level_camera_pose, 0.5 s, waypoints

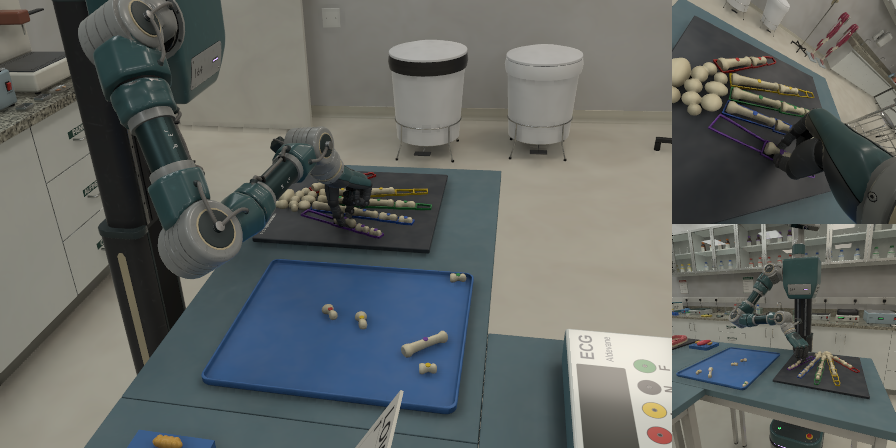R -21 653 1259, 0 100 1, 65 0 76, 1, tips 15 34 124, 16 55 125, 7 45 63, -10 43 56, -22 42 51. Base. Camera 687, -3 47 88, 100 6 0
R495663565500600501565500576001t500500500i500500500m500500500r500500500l500500500 B500500500

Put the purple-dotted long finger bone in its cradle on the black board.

R495663565499600501566500575004t500497500i500503500m500499500 B499501500
